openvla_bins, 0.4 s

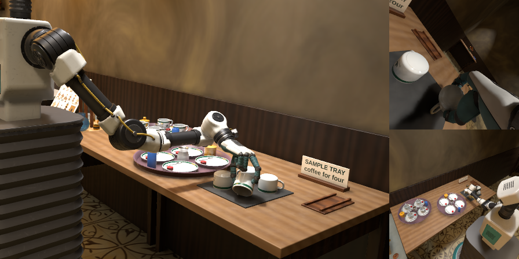R 163 165 1384, 2 99 -14, 79 -10 -61, 58, tips 15 11 124, 24 83 126, 6 84 125, -10 43 56, -22 42 51. Base. Camera 1320, 5 -97 -22

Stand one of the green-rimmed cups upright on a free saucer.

128 129 130 98 85 149 113 128 128 128 128 128 128 128 128 128 128 128 128 128 128 128 128 128 128
